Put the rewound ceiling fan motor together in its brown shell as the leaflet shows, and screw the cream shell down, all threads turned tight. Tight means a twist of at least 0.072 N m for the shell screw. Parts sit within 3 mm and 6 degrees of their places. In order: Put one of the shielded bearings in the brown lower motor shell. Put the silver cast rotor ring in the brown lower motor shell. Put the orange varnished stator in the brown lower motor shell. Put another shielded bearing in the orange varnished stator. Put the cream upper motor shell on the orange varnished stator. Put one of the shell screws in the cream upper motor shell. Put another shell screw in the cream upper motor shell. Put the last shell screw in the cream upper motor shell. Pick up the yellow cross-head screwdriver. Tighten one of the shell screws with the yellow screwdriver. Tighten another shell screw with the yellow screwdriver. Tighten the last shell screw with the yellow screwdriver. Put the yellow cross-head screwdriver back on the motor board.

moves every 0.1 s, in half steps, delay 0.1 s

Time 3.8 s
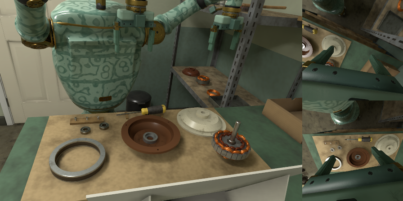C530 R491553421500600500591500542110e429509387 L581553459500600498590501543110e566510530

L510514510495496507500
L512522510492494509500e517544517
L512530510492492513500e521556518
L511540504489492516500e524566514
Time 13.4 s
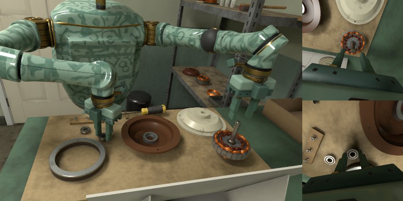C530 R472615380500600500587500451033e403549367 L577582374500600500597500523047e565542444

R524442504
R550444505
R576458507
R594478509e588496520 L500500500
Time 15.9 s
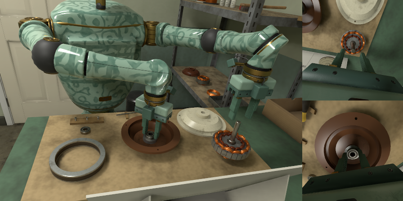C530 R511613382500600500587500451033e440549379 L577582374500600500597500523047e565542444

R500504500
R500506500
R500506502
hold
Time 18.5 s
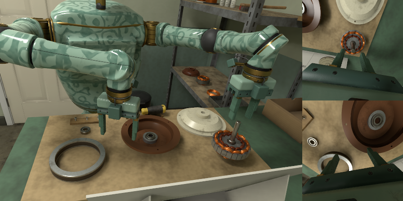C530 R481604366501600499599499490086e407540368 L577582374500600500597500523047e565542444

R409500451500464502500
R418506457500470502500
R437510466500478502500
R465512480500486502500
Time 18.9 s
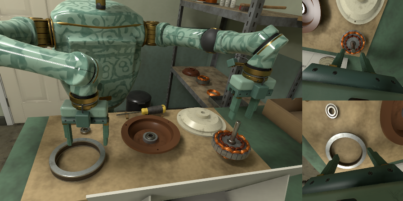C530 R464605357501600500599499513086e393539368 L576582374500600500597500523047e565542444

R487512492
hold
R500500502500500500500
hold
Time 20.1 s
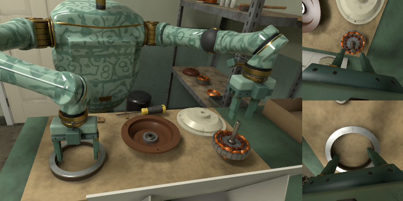C530 R459616355500600500598500519091e391544367 L577582374500600500597500523047e565542444

hold
hold
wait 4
R502494502
R507482505
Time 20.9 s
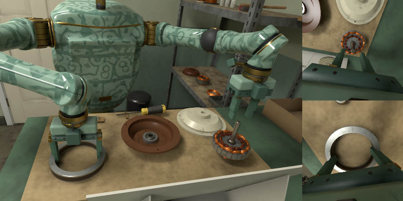C530 R459616355500600500598500519103e391544367 L577582374500600500597500523047e565542444

R525460517
R546442526
R563442536e550476503
R572448541e562480505
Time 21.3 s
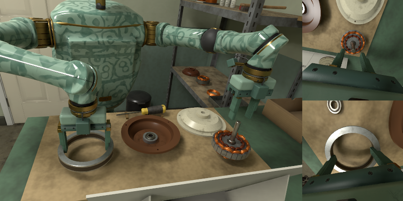C530 R467608359500600500598500519103e395541367 L577581374500600500597500523047e565542444

R579464547e574488507
R585480550
R589490550
R587490550
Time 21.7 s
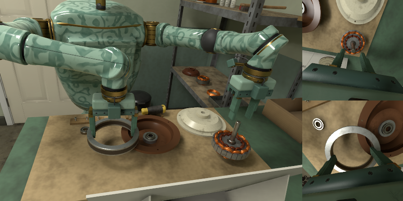C530 R487602369499600500598501519103e417538370 L577582374500600500597500523047e565542444

R586492552
R585492550
R575496544
R561502535
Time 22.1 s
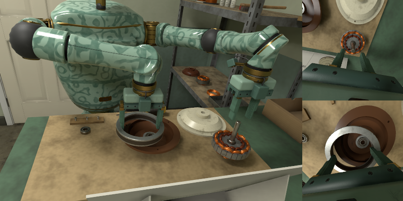C530 R504602379499600500598501519103e431539375 L577582374500600500597500523047e565542444

R535506520
R515508509
hold
hold
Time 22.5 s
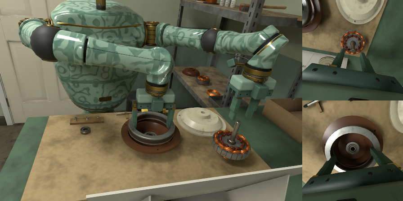C530 R511604382499600500598501519103e440540380 L577582374500600500597500523047e565542444

hold
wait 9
R500496502
R500500502
R497504504
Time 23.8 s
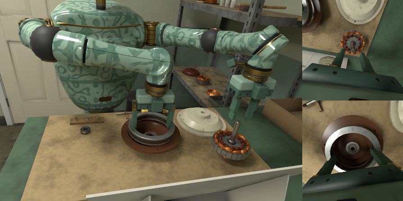C530 R511605382500600500598500519103e440541380 L577582374500600500597500523047e565542444

R497504504
R498504502
R500504502
R500506502
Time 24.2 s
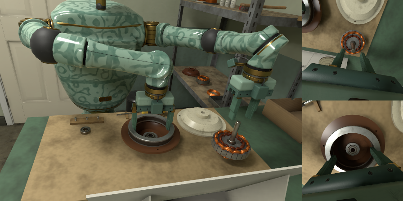C530 R511607382500600500598500519103e440542380 L577582374500600500597500523047e565542444

R500506502
R498504502
R498502502
R498502502
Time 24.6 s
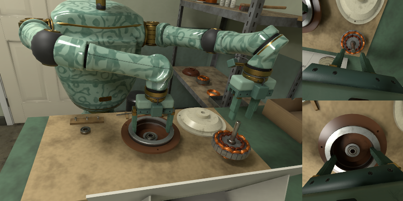C530 R511609382500600500598500519103e440543380 L577582374500600500597500523047e565542444

hold
hold
R500502500500500500490
R500500500500500500490
R498500502500500500490
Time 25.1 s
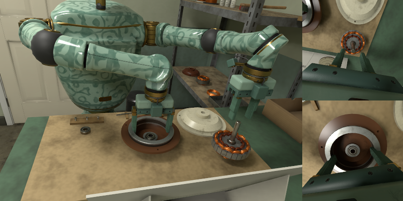C530 R511609382500600500598500519093e440544380 L577582374500600500597500523047e565542444

R498500502
hold
hold
hold
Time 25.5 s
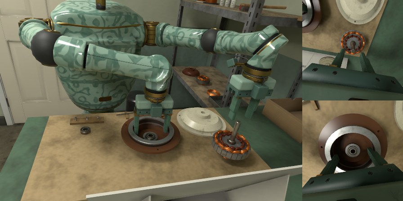C530 R511609383500600500598500519088e440544380 L577582374500600500597500523047e565542444

R500498502
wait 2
L500512502
L500526502
L500540500
L502548500
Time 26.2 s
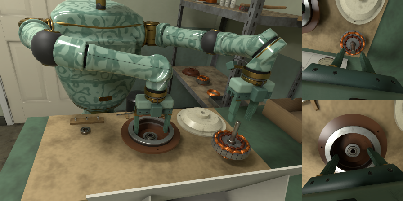C530 R511609383500600500598500519088e440544380 L577586374500600500597500523047e566545444

L500546502
L500538502
L500524502
L500510502500500502460
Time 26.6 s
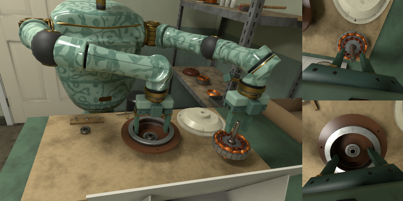C530 R511609383500600500598500519088e440544380 L577595374500600500597500523047e567550445

L500502500500500502460
L500502500500500500471
hold
hold
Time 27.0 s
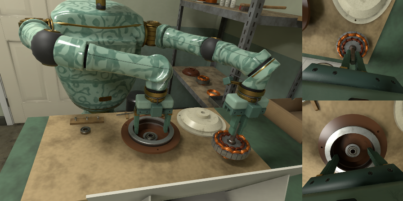C530 R511609383500600500598500519088e440543380 L577596374499600500597500523015e567550445

R500490500 L498488500
R498480502500500500496 L498472502
R485468503 L489446502
R469460505498500500484 L475430504
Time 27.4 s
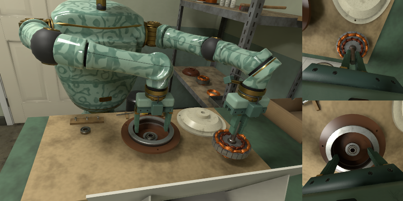C530 R511607382500600500598500519084e440542380 L577594374499600501597500523015e567550445

R440470508 L444432506
R415486509500500500488 L415454509
R401496511e411500462 L396470512498500500500
R396500512502500500496 L392476513
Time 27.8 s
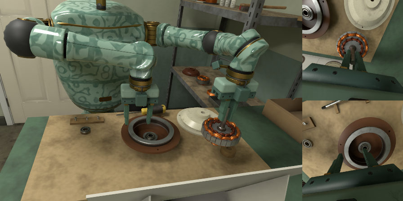C530 R497601384500600499598500519060e429537374 L563585376500600501597500523015e567544446

R394502512 L390478515
R394502512 L388480515
R396508512 L388480515
R399514510 L388480515
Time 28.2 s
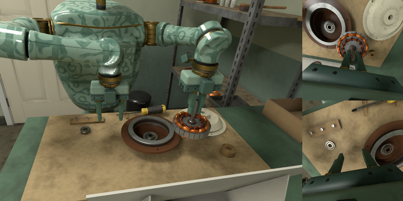C530 R471602387501600499598499519056e402538368 L537583379500600501597500523015e565539444

R409520510 L388484515
R423524509 L396490514
R452522506 L419500512
R479516504 L446510509
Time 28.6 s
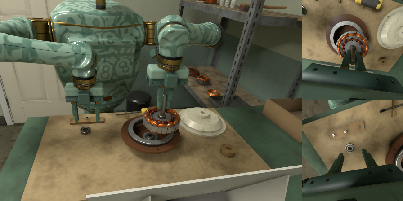C530 R456607388501600500598499519056e389540368 L517582382500600501597500523015e560536440

R495508503 L475514506498500500500
L493512503
L500502502
hold
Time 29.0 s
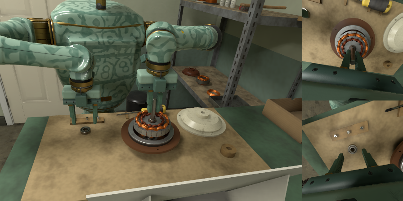C530 R455608388500600500598500519056e387541368 L512587382500600500597500523015e558538438

hold
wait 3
L499494506
L499498508
L499500506
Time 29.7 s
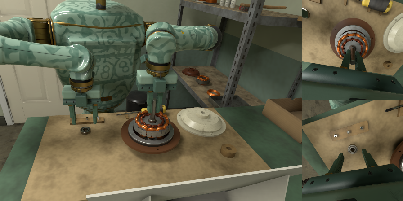C530 R455608388500600500598500519056e387541368 L512588383500600500597500523015e559539438

L497500504
R498500502 L498502502
L498502502
L500500502
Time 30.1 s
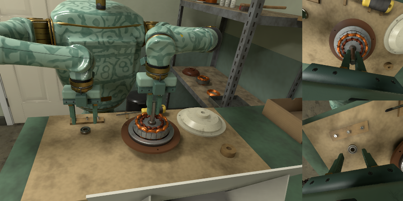C530 R455609388500600500598500519056e387541368 L512590383500600500597500523015e559540438

L499500504
L499500504
L497502504
L498502502
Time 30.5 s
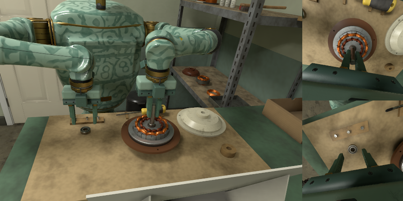C530 R455609388500600500598500519056e387541368 L512593383500600500597500523015e559542438

L500502502
L500500502
L497500504
L497498504e502516500
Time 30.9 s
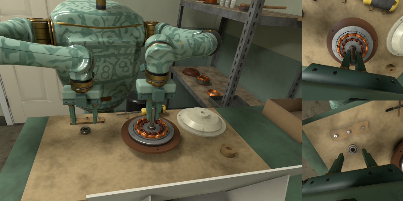C530 R455609388500600500598500519056e387541368 L512595383500600500597500523015e559543438

L498496502e504512503
L500494502
hold
hold
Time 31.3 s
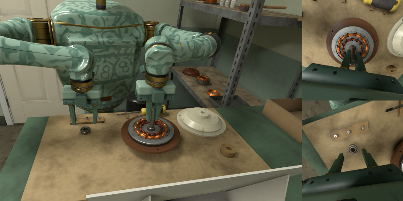C530 R455609388500600500598500519056e387541368 L512596383500600500597500523015e559545438

R500512502 L500500502500500500525
R500526502
R500534502
R500534500
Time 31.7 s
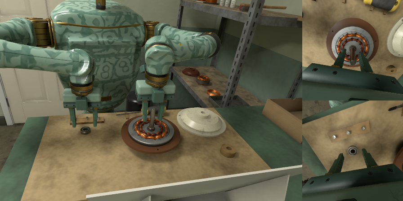C530 R455612388500600500598500519056e387543368 L512596383500600500597500523040e559545438

R500524500
R498510502500502500460
R500502502500502500460
R500502500498500500460
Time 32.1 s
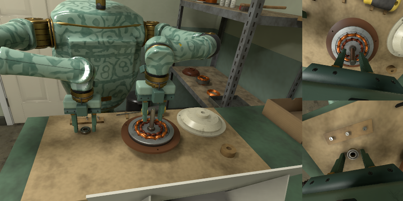C530 R455617389500600500598500518033e388546368 L512596383500600500597500523040e559545438

R500500500498500500490
R500500500500500500490
R500500500500500500490
hold
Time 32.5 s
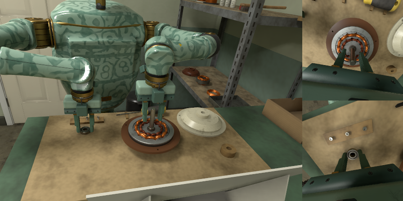C530 R455617388500600500598500518033e388546368 L512596383500600500597500523040e559545438

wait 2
R500498500 L500482500
R500494500 L500464500
R504484501 L502444502
R512476500 L509432508500500500509
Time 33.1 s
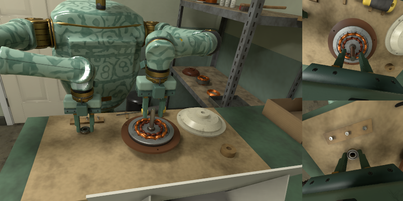C530 R455616388500600500598500518033e388546368 L512591383500600500597500523040e559543438

R533462496 L530444524
R558452492 L554470538500500500519
R579442492 L574492550
R585438491 L583510557502500500510
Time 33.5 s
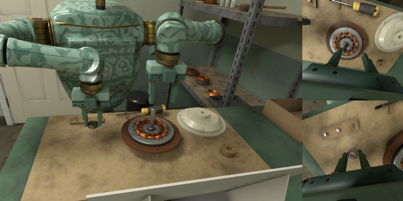C530 R467606386500600500598500518033e399539368 L523581390500600499597500523061e567536447

R585436489 L583524559502500500500
R586438487 L583532559
R588438487 L583534557
R587438489 L581534557
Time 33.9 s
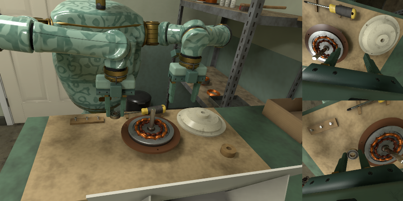C530 R483594383499600500598501518033e411533370 L539587401499600499597501523071e576540460

R587442489 L579534557e531538579
R588448487 L579534557
R584464486 L572536551
R573484489 L559536543
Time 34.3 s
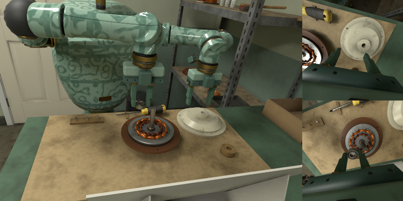C530 R505581380499600500598501518033e434526380 L559596415499600499597501523071e584549482

R546500492 L536528527
R519508495 L514518511
R503508496 L502508502
hold
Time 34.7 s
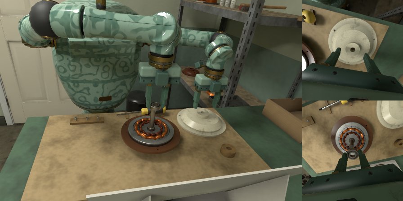C530 R512582379500600500598500518033e440527383 L564601418500600500597500523071e585551487

hold
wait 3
R498500500 L498498500
hold
hold
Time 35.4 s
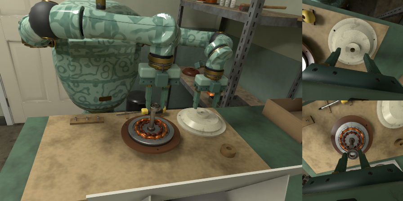C530 R512583379500600500598500518033e440528383 L564601418500600500597500523071e585551487

hold
R498498502
R497500506
R498500510
R498502512
R498502512
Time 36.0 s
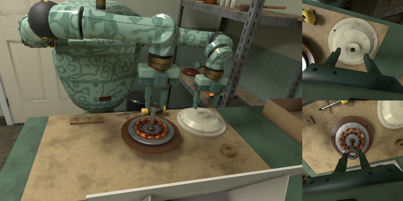C530 R511583380500600499598500518033e440528383 L564601418500600500597500523071e585551487

R496502511
R496502511
R498502510
R499504506
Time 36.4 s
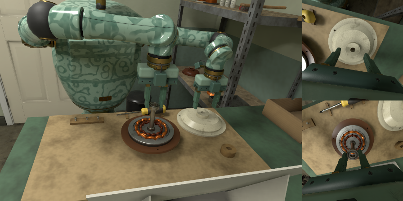C530 R511584382500600499598500518033e439528383 L564601418500600500597500523071e585551487

R499508504
R498510502
R498508502
R500504500
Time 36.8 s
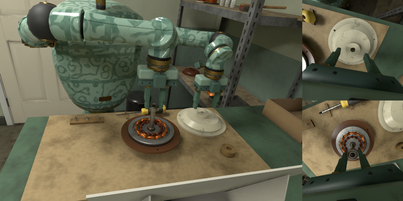C530 R511586383500600500598500518033e439529382 L564601418500600500597500523071e585551487

hold
hold
hold
R498508502
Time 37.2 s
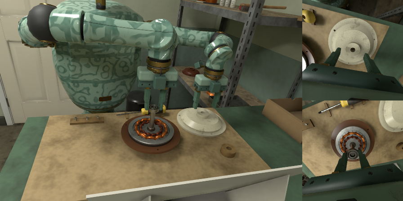C530 R511586383500600500598500518033e439529382 L564601418500600500597500523071e585551487

R498518502
R500532500
R500542500e501532492
R500546500
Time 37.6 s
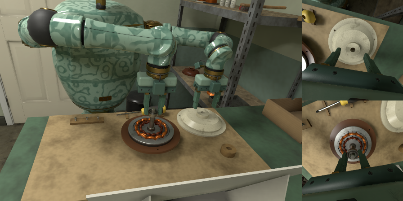C530 R511593383500600500598500518033e440534381 L564601418500600500597500523071e585551487

R500544500
R498538502
R498530500
R500516500
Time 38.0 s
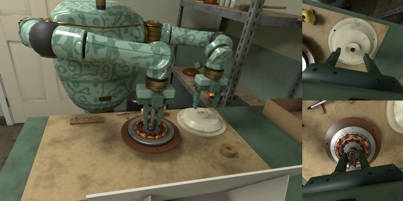C530 R511602383500600500598500518033e440539380 L564601418500600500597500523071e585551487

R500506500
hold
R498502500
hold
hold
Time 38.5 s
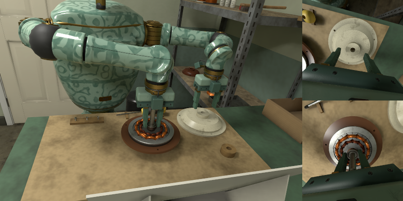C530 R511603383500600500598500518033e440540380 L564600418500600500597500523071e585551487

R500500500500500500510 L500514500
L500528498
L498534500
R498498502 L498534502
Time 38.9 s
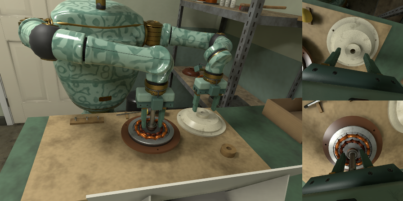C530 R511603382500600500598500518043e440540380 L564605418500600500597500523071e585553487

L500524502
L500510500500502500460
L500504500500500500460
L498502502500500500460
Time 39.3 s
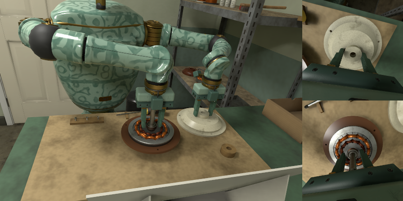C530 R511603383500600500598500518043e440540380 L564609418500600500597500523050e585555487

L498502502500500500490
L498502502500500500490
L498502502500500500490
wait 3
R500482502 L498494500
R500464502 L494482497
R500440502 L480458488
